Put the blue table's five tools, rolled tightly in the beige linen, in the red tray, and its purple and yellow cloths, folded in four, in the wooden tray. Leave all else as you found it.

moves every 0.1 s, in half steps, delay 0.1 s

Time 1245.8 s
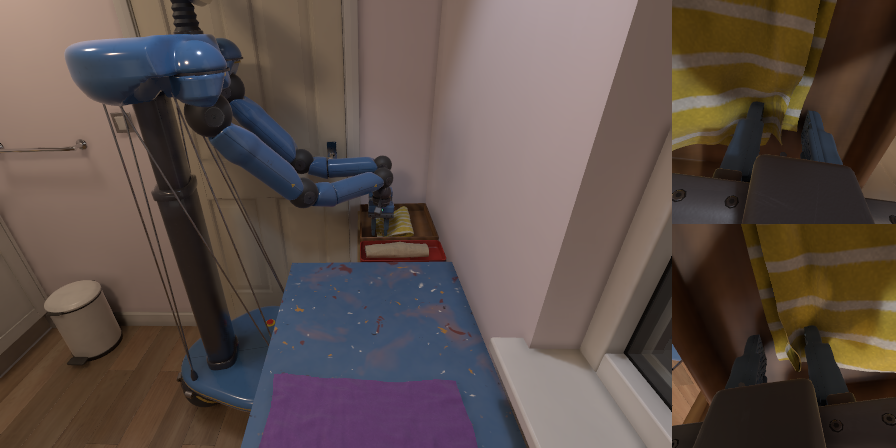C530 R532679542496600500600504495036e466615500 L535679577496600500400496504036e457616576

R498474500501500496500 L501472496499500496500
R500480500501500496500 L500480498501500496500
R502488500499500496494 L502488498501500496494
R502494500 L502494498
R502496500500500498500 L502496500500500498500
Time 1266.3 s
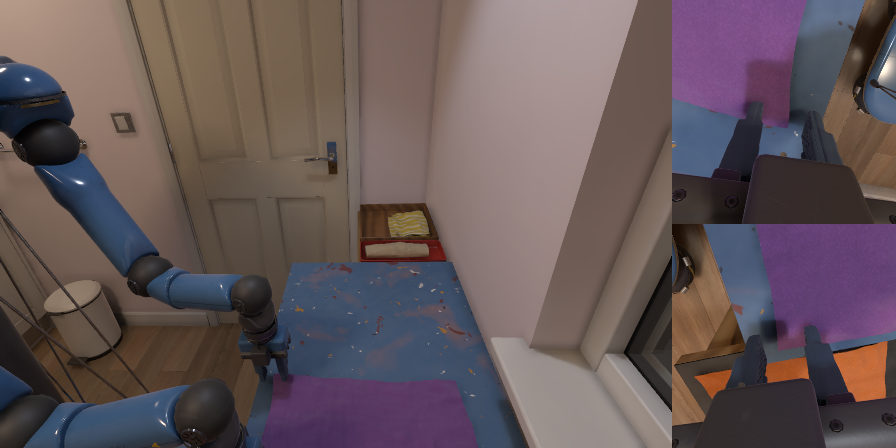C530 R456669316505600500600495496036e375631322 L458669373505600500400505504037e385624409

R498508502500500502500 L500508500500500502500
R498510502 L500510500
R500510502500500502500 L500510500
R498510500 L498510500500500502500
R498508500500500502500 L500510498
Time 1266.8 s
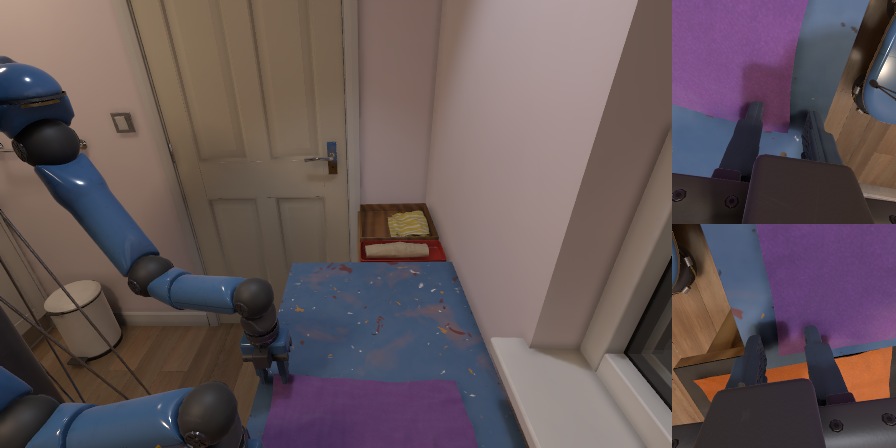C530 R456672316504600500600496496036e375631322 L458671373504600500400504504037e385624409

R498510502 L502508498
R500508502 L500508500500500502500
R500504500
R500502500
L500502500
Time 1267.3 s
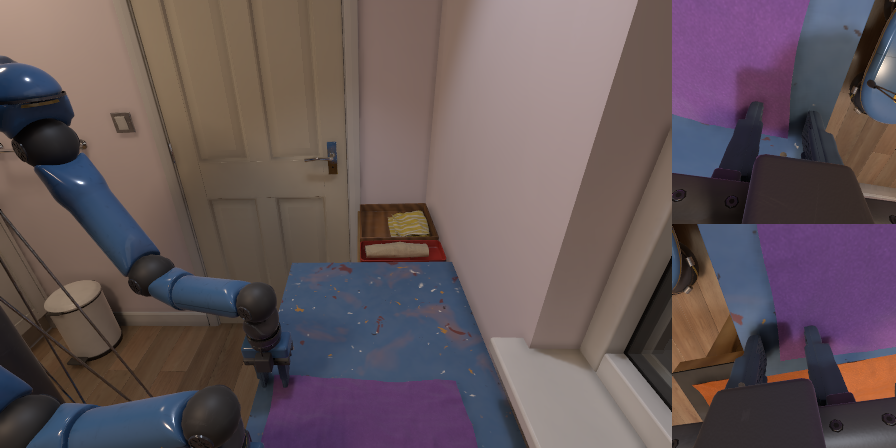C530 R455673317503600500600497496036e376631323 L458673373503600500400503504037e386624409

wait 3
R500502500500500500496 L500502500500500500495
hold
R500502500500500500494 L500502500500500500494
R502502500 L502502500
R506502500500500500494 L504502500500500498494
R506502500 L506502500
R506502500500500498494 L506502500500500500494
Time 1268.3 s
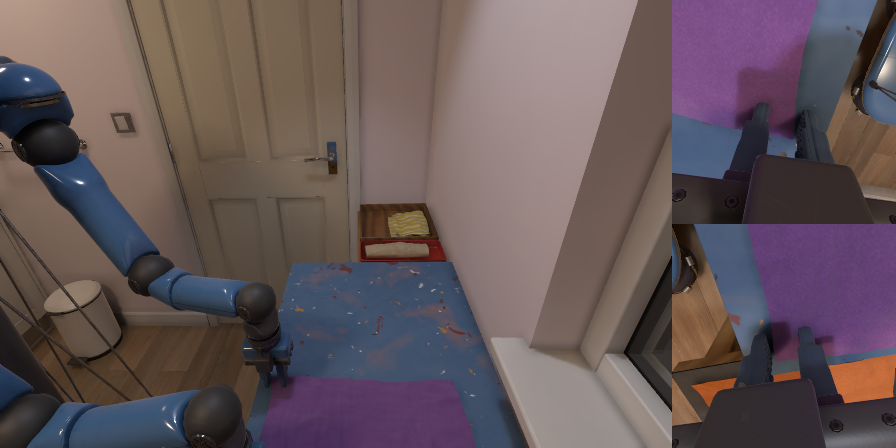C530 R456673317503600500600497496021e376630323 L459673373504600500400504504021e386624409

R506502500 L508502500500500498500
R506500500500500498494 L506502500500500498494
R506500500 L506502500500500498500
R506502500500500498495 L506502502500500498495
R506500500500500496500 L506500502500500496500
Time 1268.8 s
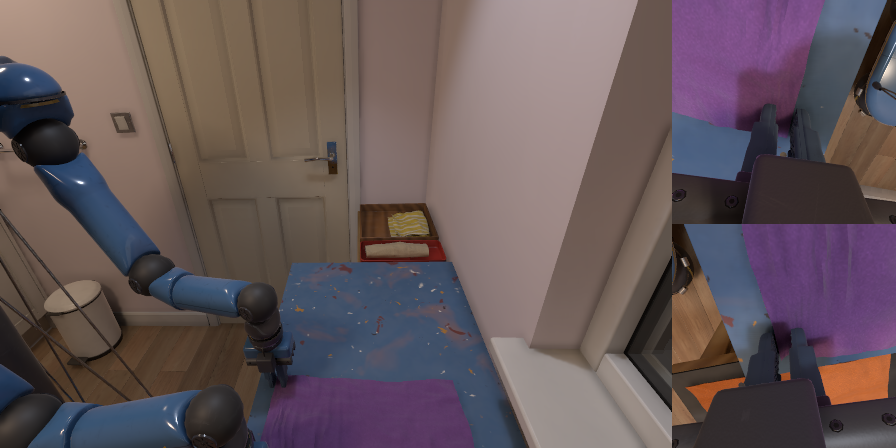C530 R458673317505600500600495496009e376630323 L460673373505600500400505504011e386623409

R504500500500500496497 L506502500500500496497
R506502500500500496500 L506500500500500496500
R506504500500500496497 L506500500500500496497
R504502500500500494500 L506500500500500494500
R504502500500500494500 L506500500500500492500
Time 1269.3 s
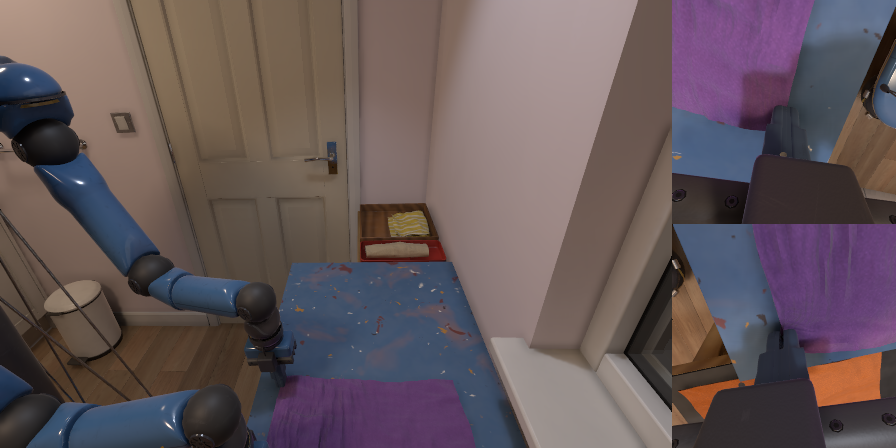C530 R459673317510600500599490496002e375631323 L462673373510600500401510504000e385624409

R504502500500500494500 L504500500500500494500
R502502500500500494500 L502500500500500496500
R500502500500500498504
R500500500500500500500 L500498498
R500492500500500498500 L500490498500500498500
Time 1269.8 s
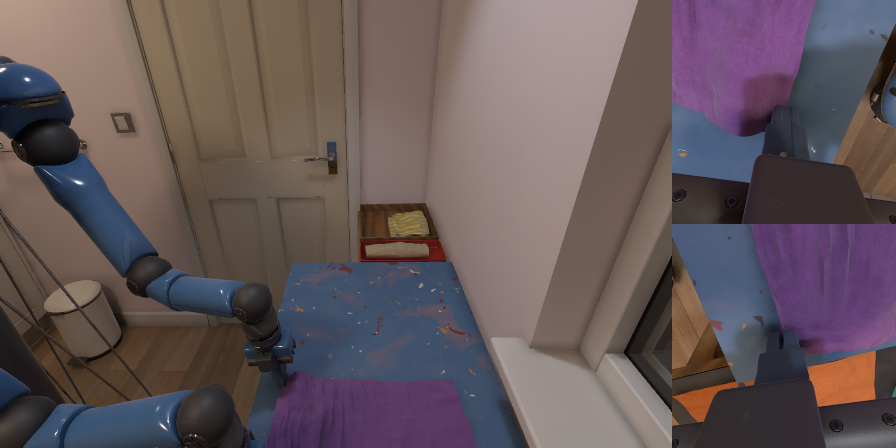C530 R459673317513599500599487496002e374632323 L462673373513599499401513504000e384625410

R498482500500500496500 L498480500500500496500
R496474500500500494500 L496476500500500494500
R496474500500500494500 L496474500500500494500
R496474500500500496500 L496474500500500496500
R498476500500500496500 L498474500500500496500
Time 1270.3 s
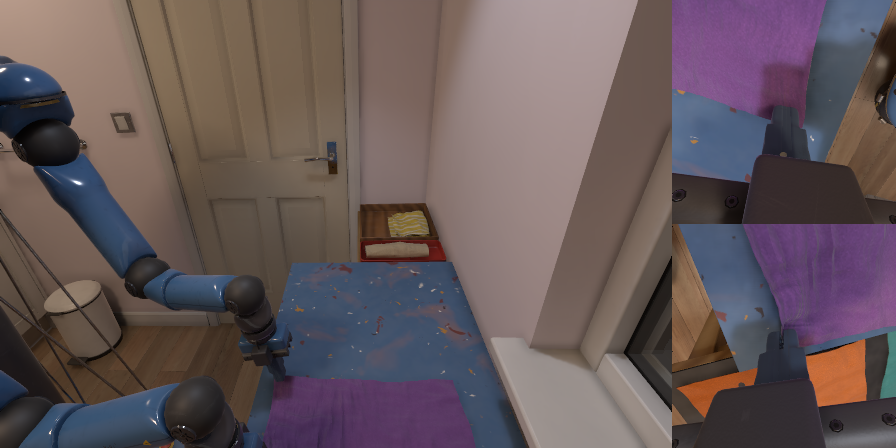C530 R459667317518598499598482496002e372632323 L461667373518598499402518504000e382626410

R498476500500500496500 L498476500500500496500
R498478500500500496500 L498478500500500496500
R498486500 L498486502
R498494500 L498494502
hold
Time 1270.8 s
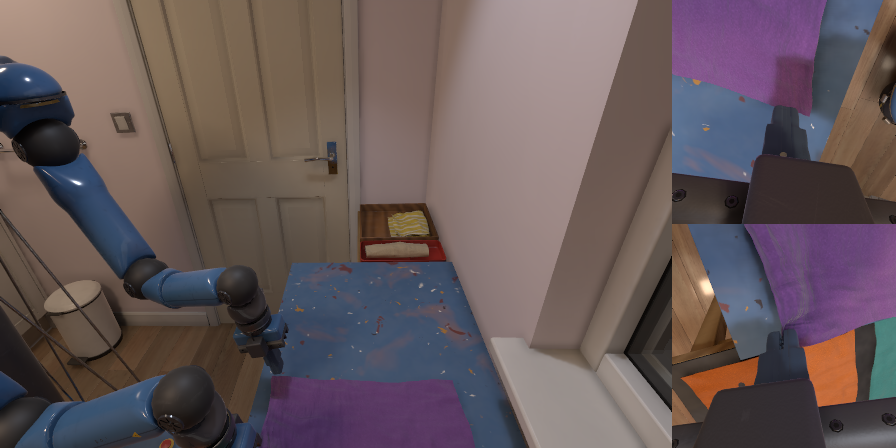C530 R458662317521598499598479496002e372633323 L461662373520598499402520504000e381627410

hold
hold
L496506496500500502510
L490512494500500506519
L488512495500500508500
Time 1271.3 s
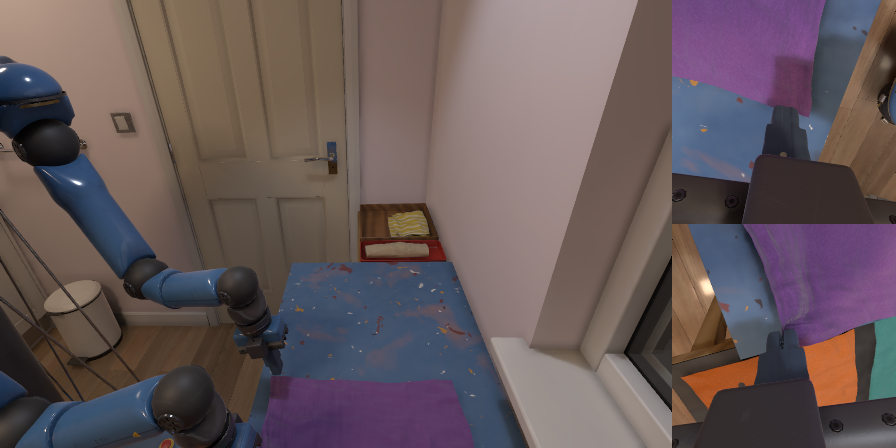C530 R458662317521598499598479496002e372633323 L460663372518598499402518504008e382627410

L490512494500500510521
L492514496500500510500
L492514498500500508509
L492512498500500508500
L494512498500500508500
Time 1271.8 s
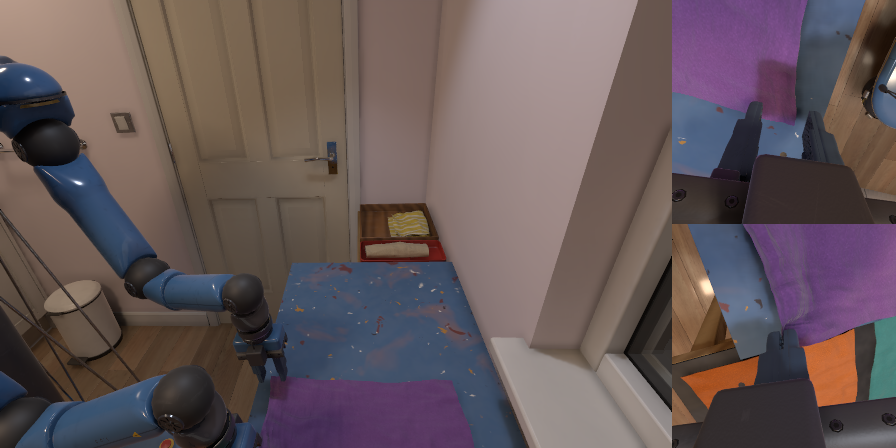C530 R458662317521598499598479496002e372633323 L458667371510600500401510504038e383625409

L496514500500500506500
L498516500500500504500
L500516500
L500514500500500502500
L498514500
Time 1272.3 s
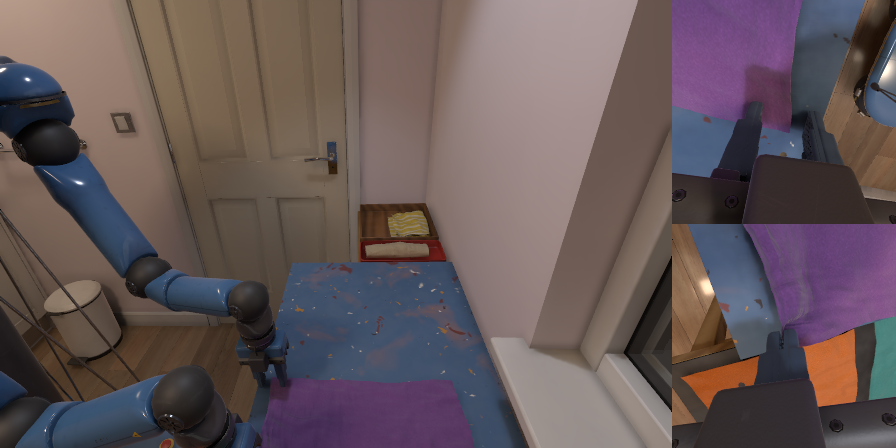C530 R458662317521598499598479496002e372633323 L457672371505600500400505504038e384625409

L500512500
L500508500
hold
L500504500
L500504500500500500496
hold
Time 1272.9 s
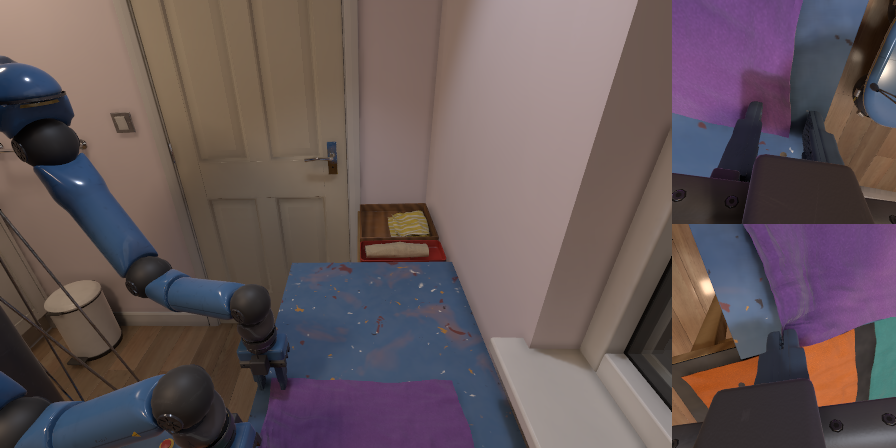C530 R458662317521598499598479496002e372633323 L457673371505600500400505504038e384625409

hold
hold
L504502500500500500494
L506502500500500498500
L508502500500500498496
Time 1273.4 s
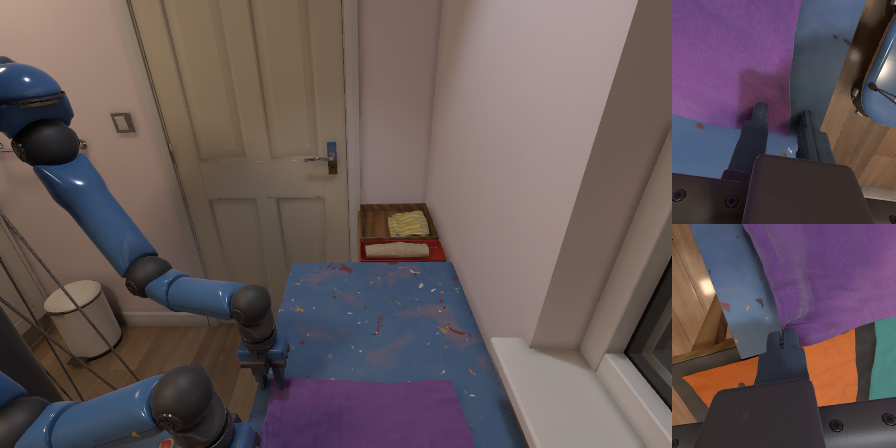C530 R458662317521598499598479496002e372633323 L457673371505600500400505504028e385624409

L508502500500500498500
L508502500500500496494
L508502500
L508502500500500496494
L510502500
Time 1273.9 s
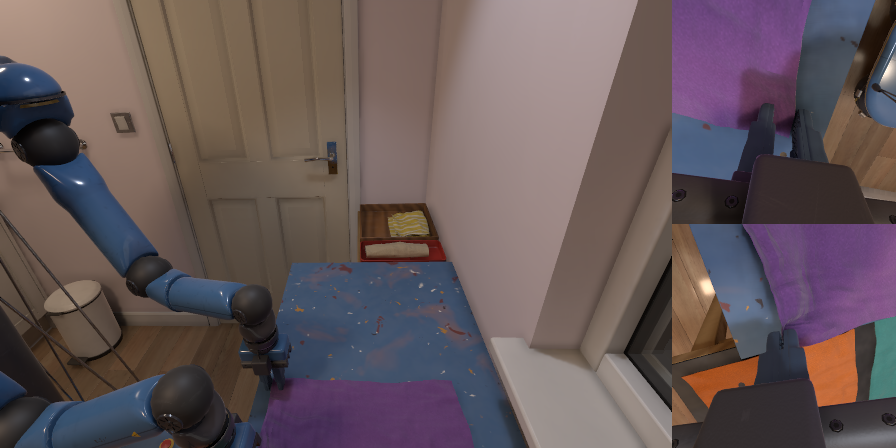C530 R458662317521598499598479496002e372633323 L459673371506600500400506504013e385624409

L508502500500500498496
L508502502500500496500
L506502502500500496497
L504502500500500494500
L504502500500500494497
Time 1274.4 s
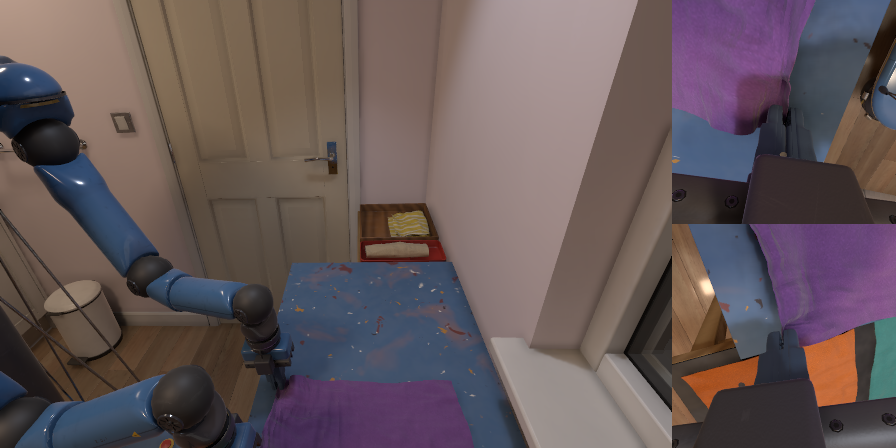C530 R458662317521598499598479496002e372633323 L461673371510600499401510504005e385624409

L506502500502500494500
L504504500502500492500
L502502500500500492500
L502502500500500494500
R500500500 L500502500500500498504
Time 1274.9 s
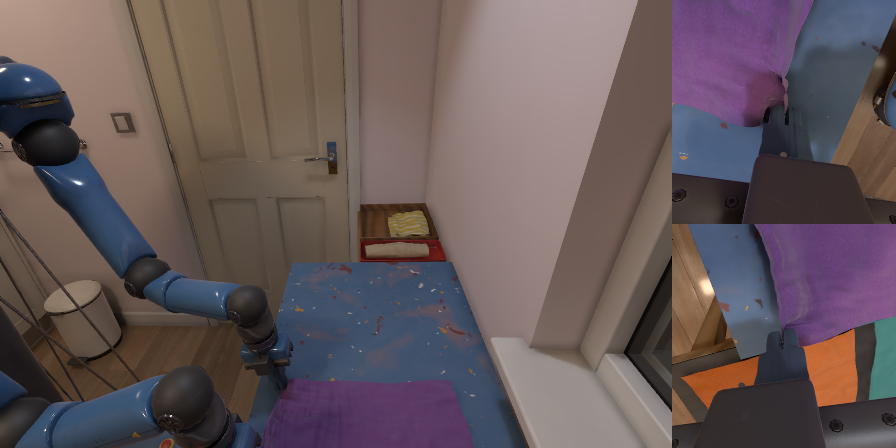C530 R458662317521598499598479496002e372633323 L462673371516599499401516504001e382626409

L500500500
L500492500500500498500
L498480500
L496476502500500498500
L496474500500500496500
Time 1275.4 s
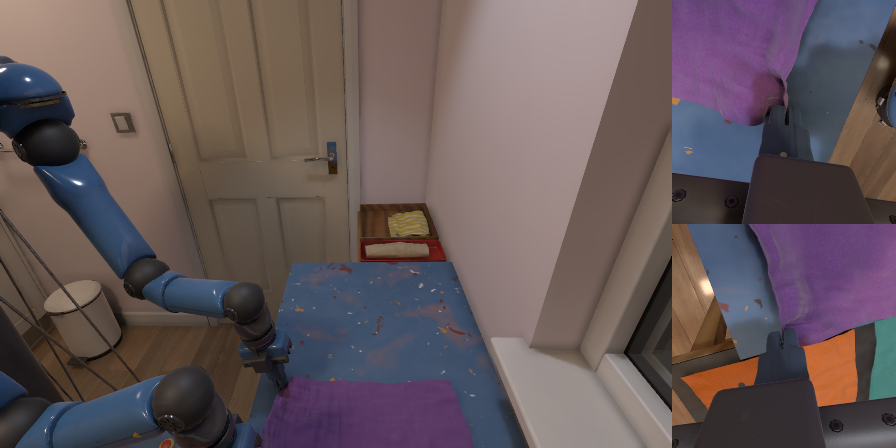C530 R458662316520598499598480496002e372633323 L461669371518598499402518504001e382626409

L496474500
L496474500502500498500
L498474500500500498500
L498478500500500498500
L498486500
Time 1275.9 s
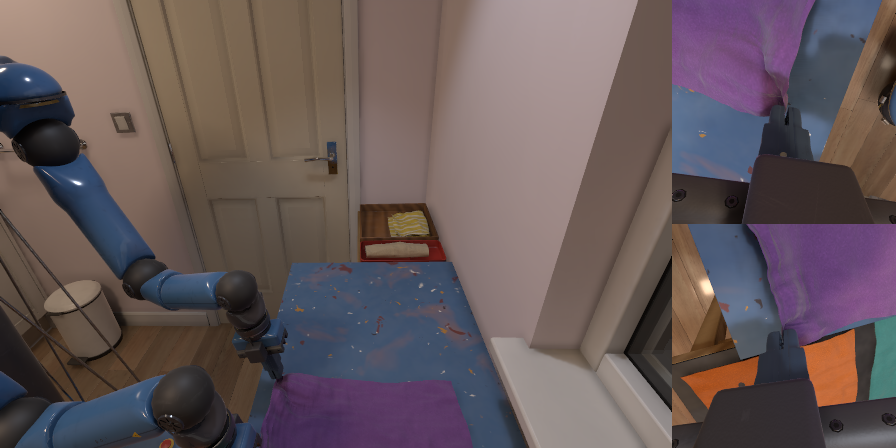C530 R458662317520598499598479496002e372633323 L461662371521598499402521504001e381627409

hold
hold
hold
R500496500 L500498500
R500488500e498490500 L500490500e500490500
R500478500e498478500 L500476500e498478500
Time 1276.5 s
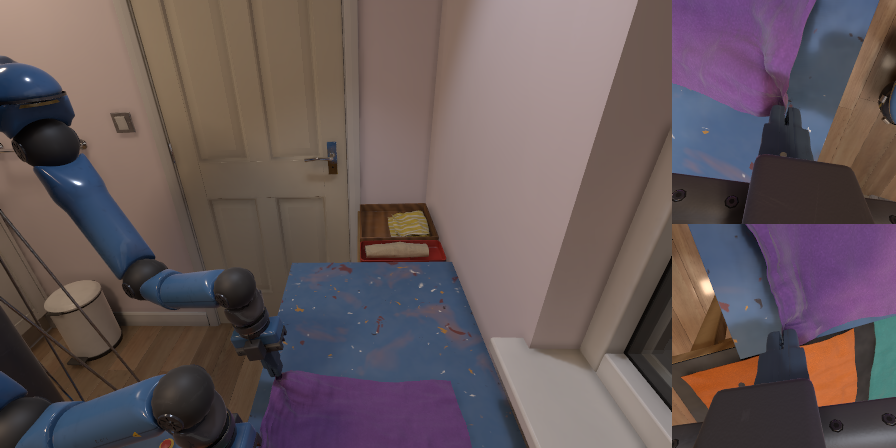C530 R458660316521598499598479496002e372632323 L461660371520598499402520504001e381626409

R498468500e498466500 L500466500e498466500
R498458500e498460500 L498458500e500460500
R500448500e502458500 L500450500e500458500
R500450500e502460500 L500450500e502460500
R500458500e500462500 L500458500e500462500
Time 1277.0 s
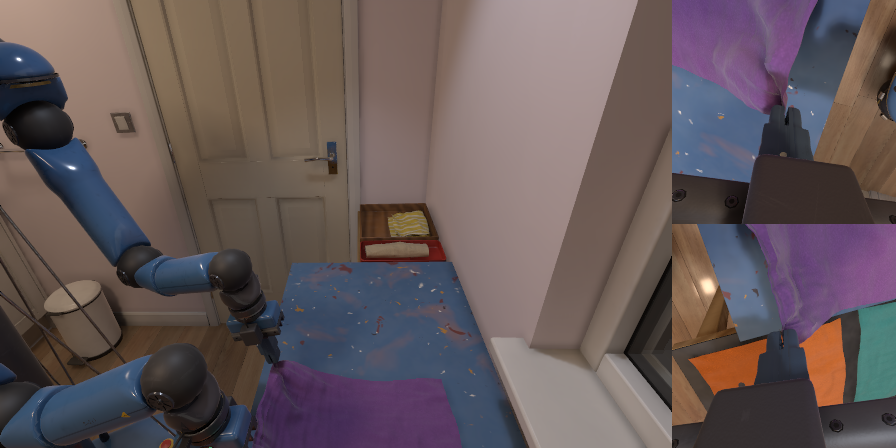C530 R458648316521598499598479496002e372621323 L461648371521598499402521504001e382615409

R500462500e498462500 L500462500e500462500
R500464500e498462500 L500464500e498462500
R500462500e498462500 L500460500e498462500
R498462500e498462500 L498462500e498462500
R500460500e498460500 L500460500e498462500
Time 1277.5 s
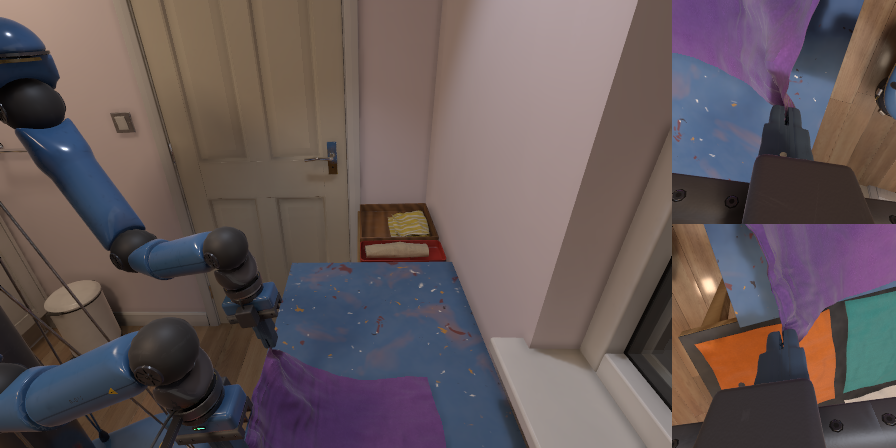C530 R458638316521598499598479496002e372610323 L461638371521598499402521504001e382604409

R500460500e498460500 L500460500e500460500
R500460500e498460500 L500460500e500460500
R500460500e498460500 L500460500e498462500
R500458500e500460500 L500460500e498462500
R500458500e498462500 L498460500e498462500
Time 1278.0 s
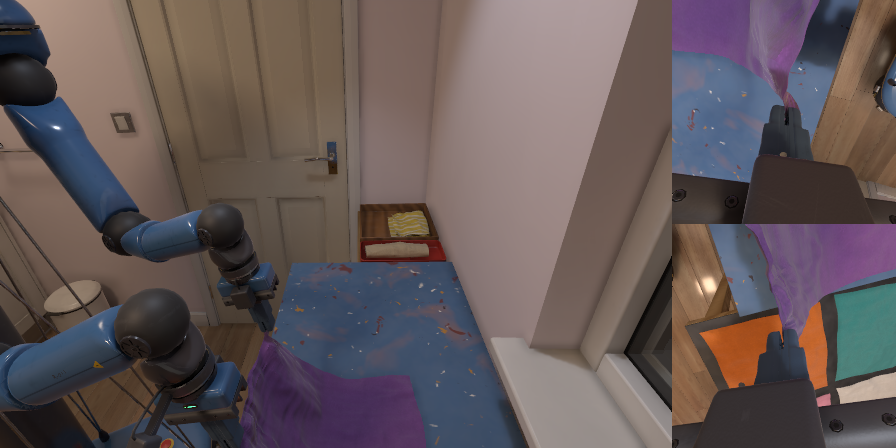C530 R458627316521598499598479496002e372599323 L461627371521598499402521504001e382593409

R498462500e498462500 L498460500e498462500
R498462500e498462500 L500460500e498462500
R500462500e498462500 L500462500e500462500
R500468500e496462500 L500470500e498462502
R500480500e494470500 L500480500e496470502
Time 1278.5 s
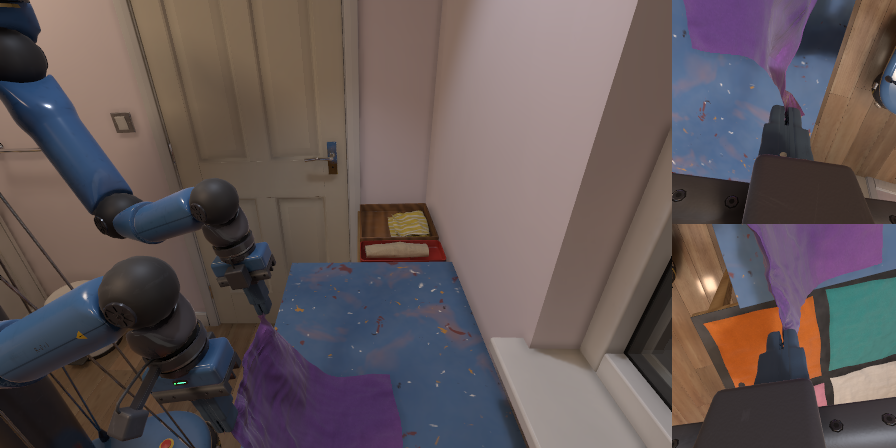C530 R458617316521598499598479496002e372588323 L461617371520598499402520504001e382582409

Re496486500 Le496486502
hold
hold
hold
hold
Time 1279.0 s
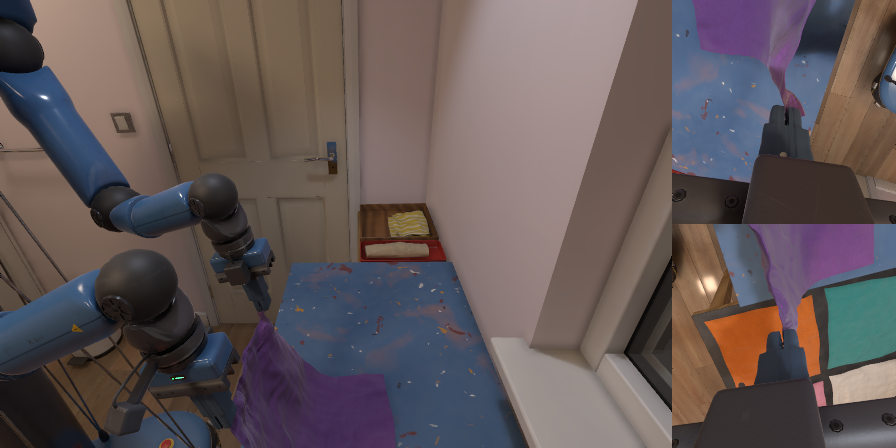C530 R458616316521598499598479496002e372586323 L461616371521598499402521504001e381580409

hold
R492480508500500492500 L492482510500500492500
R487466517499500484500 L487466519499500486500
R483462519499500484500 L483462521499500484500
R481462519499500484500 L481462521499500484500
R483462517499500484500 L483464521499500484500
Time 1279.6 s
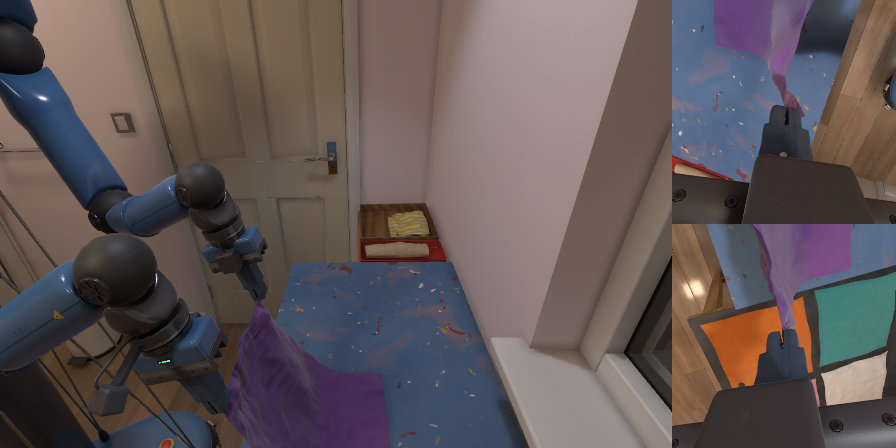C530 R456609320531595499595469496002e365589324 L458609375530595499405530504001e375584412

R485464515499500484500 L485464519499500484500
R487466515499500484500 L485466517499500484500
R485464515499500484500 L485466517499498484500
R483464513499500484500 L483464515499498484500
R481464513499500484500 L481464515501500484500
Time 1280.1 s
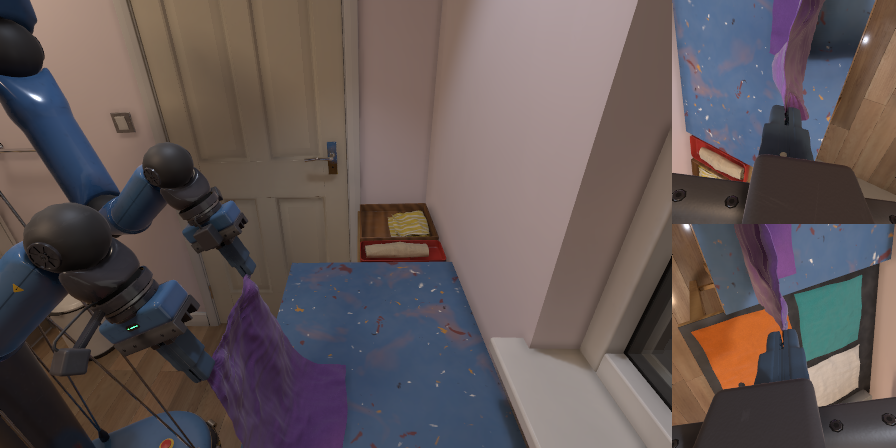C530 R451599324545589498589455496002e357592326 L453599380545589498411545503001e367588416

R481466513499500488500 L481466515501500488500
R481468513500500490500 L481466513500500490500
R480468511500500492500 L481468513500500492500
R480468511500500494500 L481470513500500492500
R478470511500500494500 L480468511500500492500
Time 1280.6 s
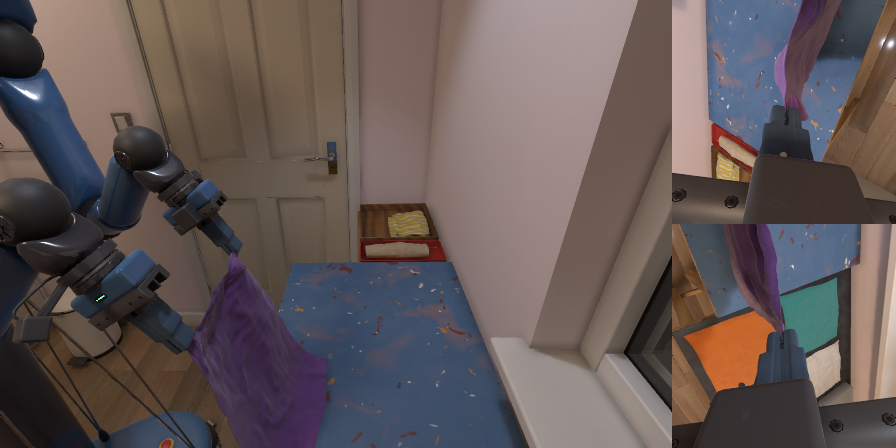C530 R445589328555584498583445497002e353593327 L447589384555583497417555503001e362590418

R478468511500500492500 L478468511500500494500
R476468509500500492500 L476468511500500494500
R476470509500500492500 L476468511500500492500
R476470509500500492500 L476470509500500492500
R476470509500500494500 L476470509500500492500
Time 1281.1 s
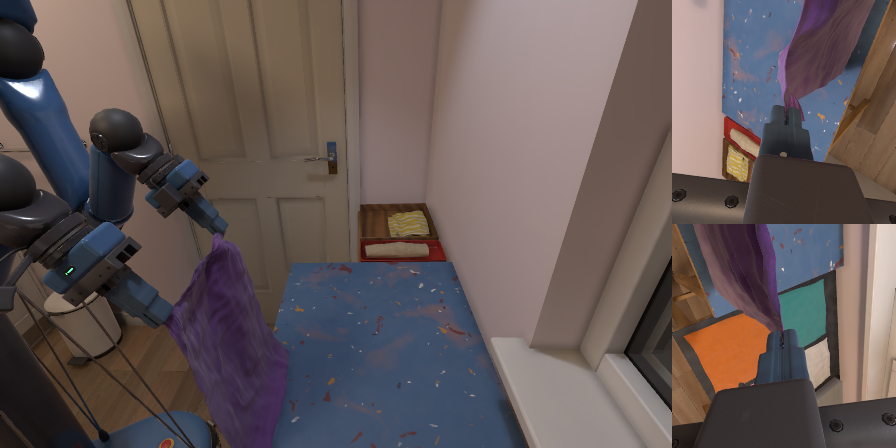C530 R439581330561579497579439497002e350593327 L442581387560580497420560503001e359591419

R476470509500500494500 L476470509502500492500
R478472507500500494500 L478472507502498494500
R488482505500502496500 L488482505500498496500
R496494500 L496494502
hold
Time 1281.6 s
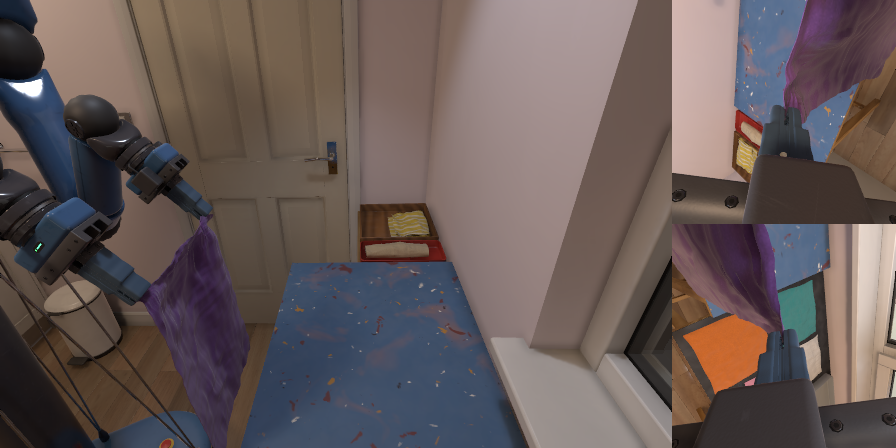C530 R434575332564576497576436496002e349594328 L436575388565576498424565503001e357592419

hold
hold
L500500500
B500502500
B500507500
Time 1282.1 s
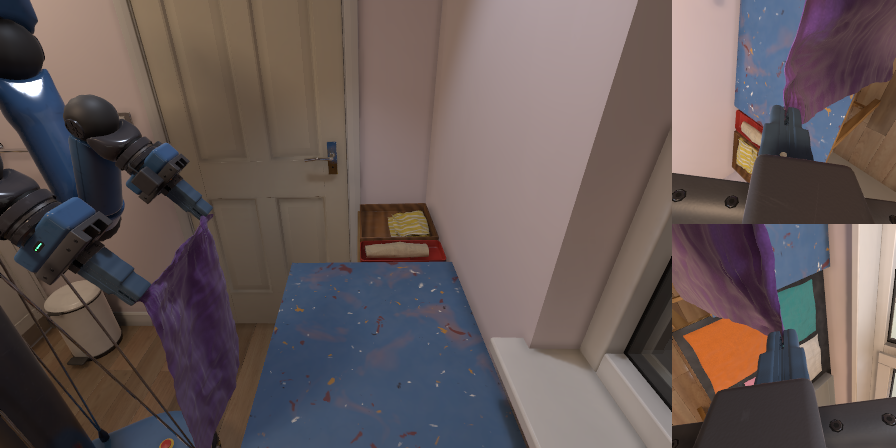C530 R434575332564577497576436496002e349594328 L437575388564576498424564503001e357592420

B500513500
B500521500
B500528501
B500534501
R500498508 B500540501
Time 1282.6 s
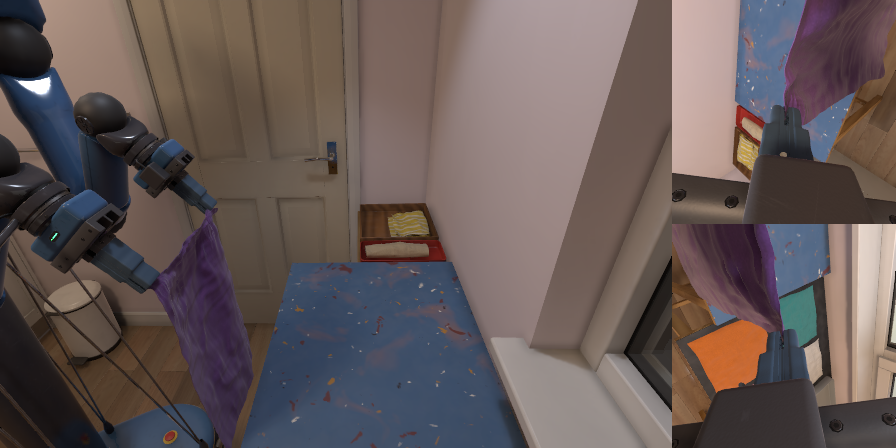C530 R435575342564577497576436496002e349594341 L437575399564576498424565503001e358592432

B500545501
B500549500
B500553500
B500556501
B500557501
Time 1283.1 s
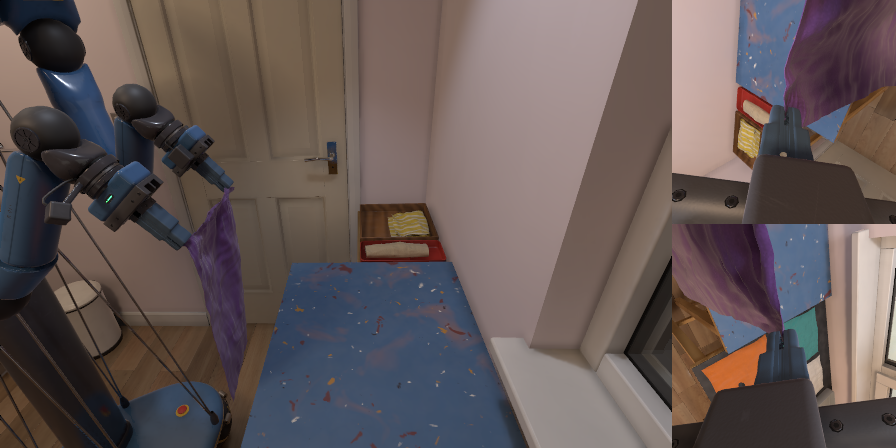C530 R436575370564577497576436497002e351594369 L438575426564576498424565502001e359592461

B500558501
B500558501
B500558501
B500556501
B500553501
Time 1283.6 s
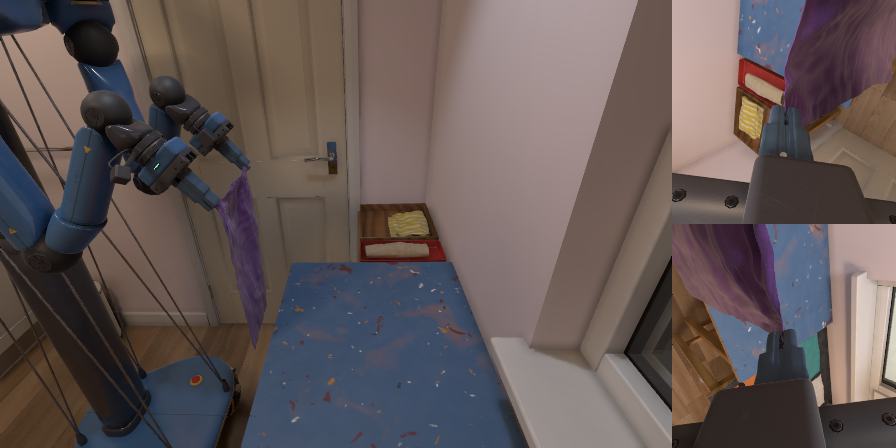C530 R438575404564577497576436497002e352594402 L440575460564576498424565502001e360592493

B500550501
B500546500
B500540500
B500534501
B500528501
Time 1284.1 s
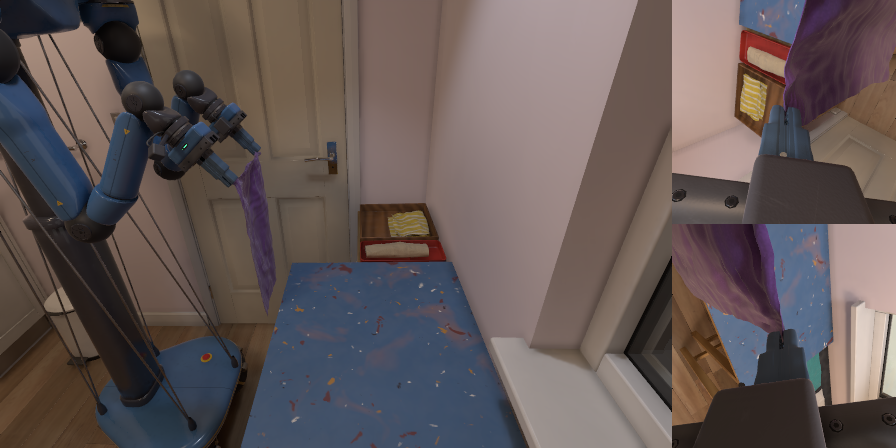C530 R439575432564577497576436497002e353594426 L441575489564576498424565502001e361592518

B500522500
B500515500
B500508500
hold
hold
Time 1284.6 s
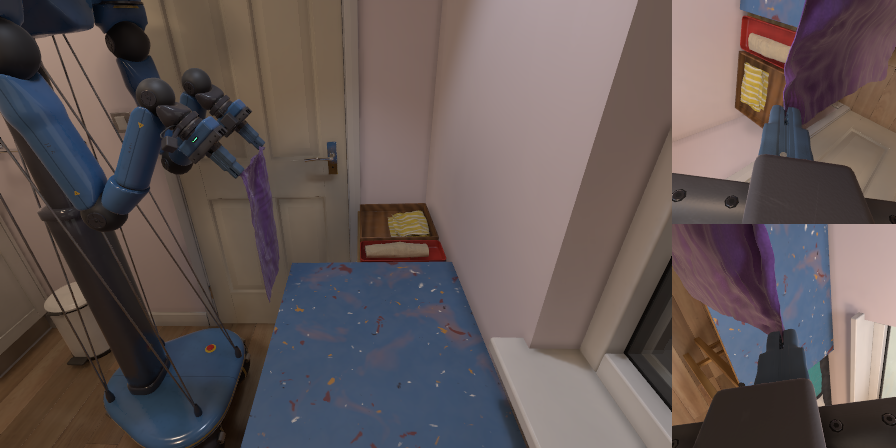C530 R439575440564577497576436497002e354594434 L441575496564576498424565502001e361592525

hold
hold
hold
hold
hold
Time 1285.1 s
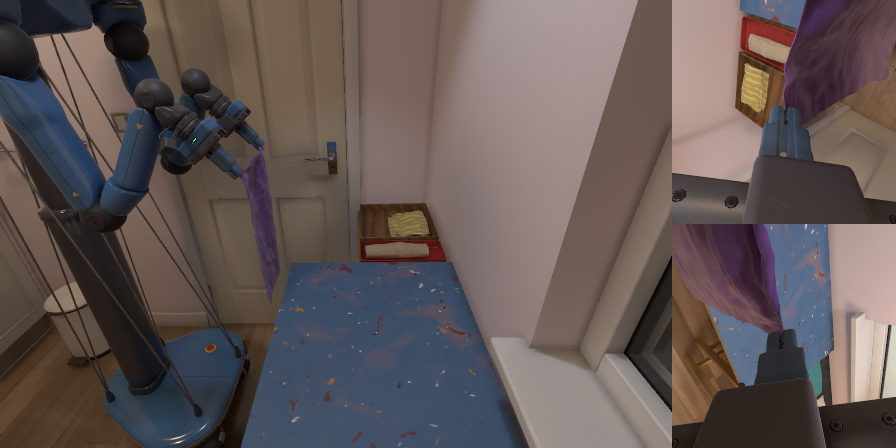C530 R439575439564577498576436497002e354594434 L441575495564576498424565502001e361592525

hold
hold
hold
R500502500 L500502500
R500512500e500512500 L500512500e500512500
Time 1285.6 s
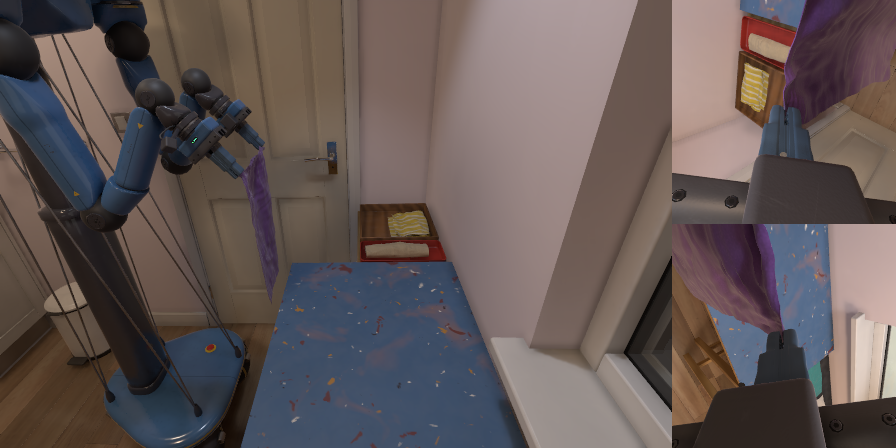C530 R439575439564577498576436497002e353594434 L441575495564576498424565502001e361592525

R500526502e502528500 L500526502e502528500
R500538500e500538500 L500538502e500538500
R500546500e492542498 L500546500e494542504
R500550500e490542498 L500550498e492542504
R498544498e496542500 L498544500e496542502
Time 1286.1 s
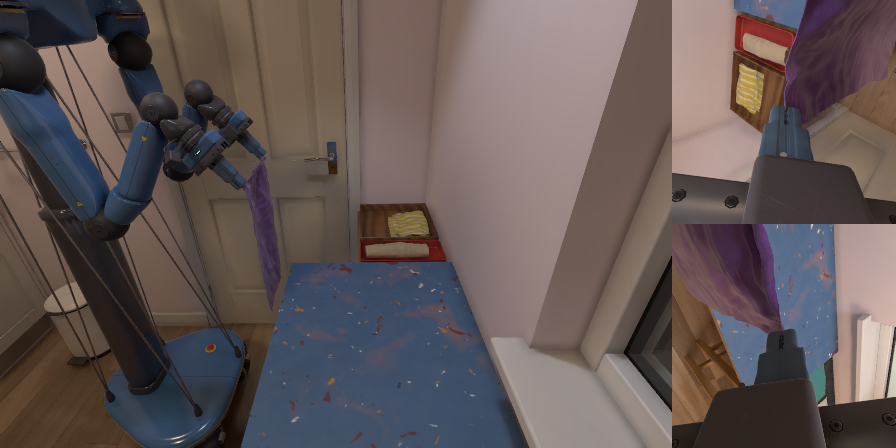C530 R439585439564577497577436497002e352604433 L441585495564576498424564502001e360602526

R498540500e498542500 L498540500e500542500
R500540500e500540500 L500538500e502540500
R500538500e502540500 L500538500e502540500
R500538500e500540500 L500540502e500540500
R500538500e502540500 L500538500e502540500
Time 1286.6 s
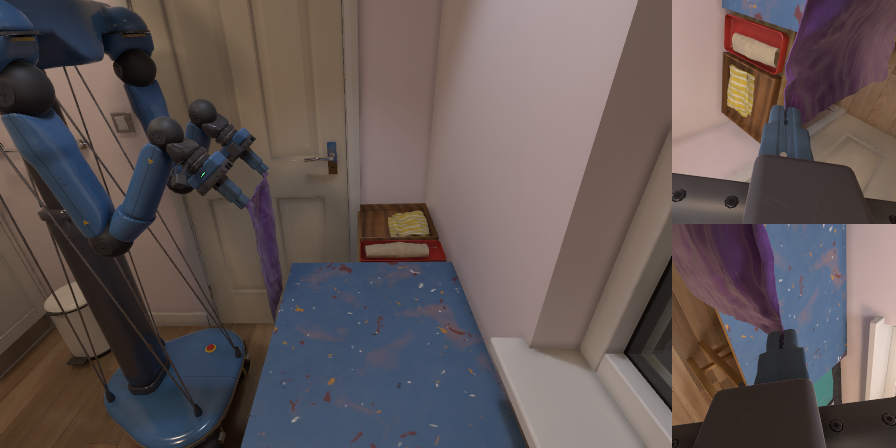C530 R439597439564577497576436497002e352615433 L441597495564576498424565502001e360613526

R500538500e502540500 L500538500e502540500
R500538500e500540500 L500538500e500540500
R498536500e502538500 L500536500e502538500
R498528500e510538502 L500528500e508536496
R500516500e512526502 L498516500e508526494
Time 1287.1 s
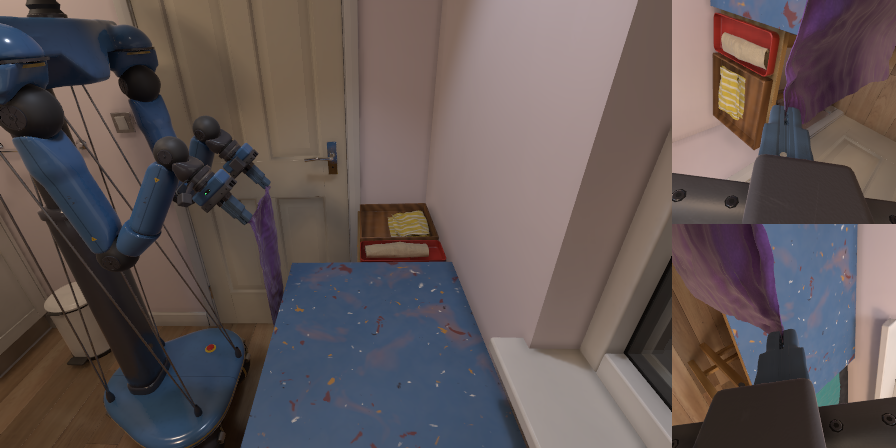C530 R439607439564577497576436497002e353626434 L441607495564576498424564502001e361624526

hold
hold
hold
hold
L500500502
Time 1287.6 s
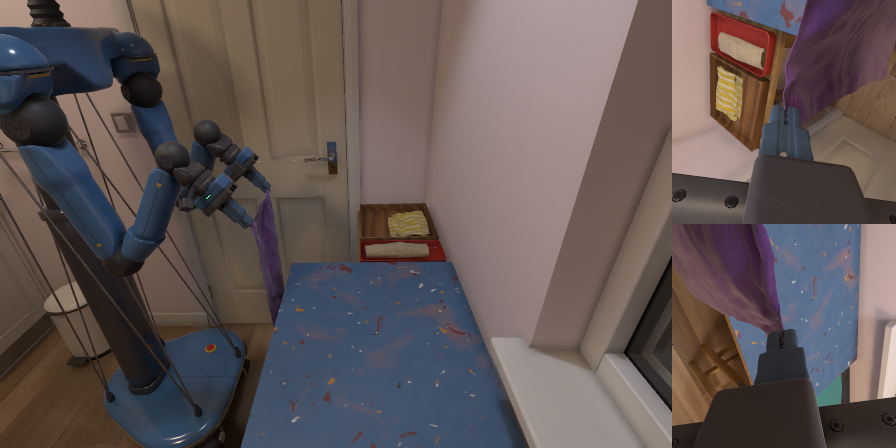C530 R439608439564577497576436497002e354627434 L441608495565576498424565502001e361625525

hold
R502500500 L502500500
R516500495 L516500497
R532500493500500502500 L534500493500500502500
R540502491 L544502492500502504500
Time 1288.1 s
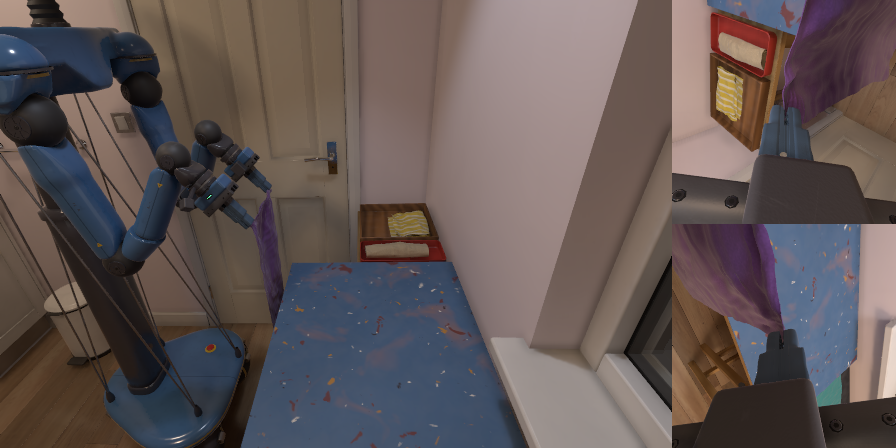C530 R441608438564577498577436497002e357627434 L443608495564577498423564502001e364625524

R544506490500500502500 L546506492
R544506490500500504500 L544506492500500502500
R540504493 L542504493500500502500
R540504495500502502500 L542504495500500502500
R542506495 L542504497500502502500
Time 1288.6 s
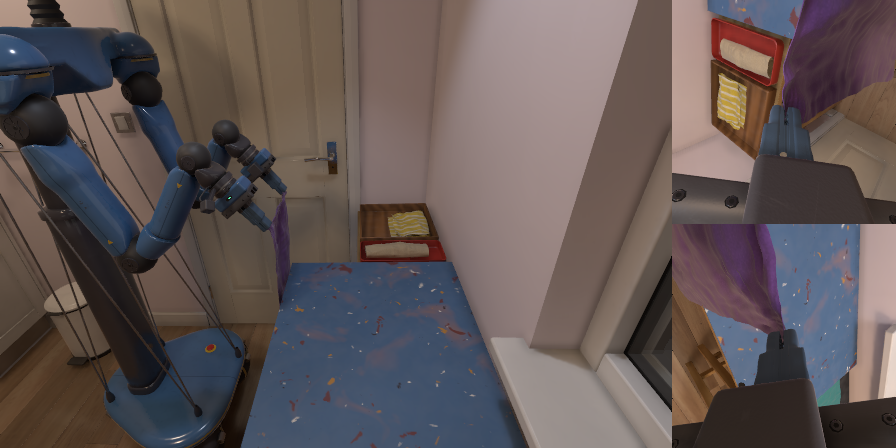C530 R453610436562579498579438497002e366624434 L456610493562579498421562503001e373621521

R544506494500500502500 L544506496500502502500
R544508494500500502500 L544508496500500502500
R544508496 L544508496
R544508498500500500500 L546508498
R546510498 L546510500500500500500
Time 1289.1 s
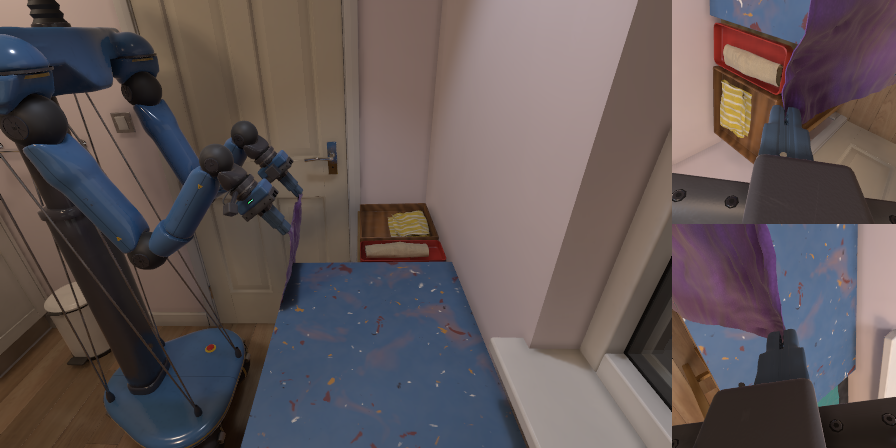C530 R466612435560580498580440496002e374621433 L468612491560580498420560503001e380618520

R548512498 L548512498
R548514496500500500500 L548514498
R548516496 L550514498500500500500
R550516496 L550516498
R548516496 L548516498
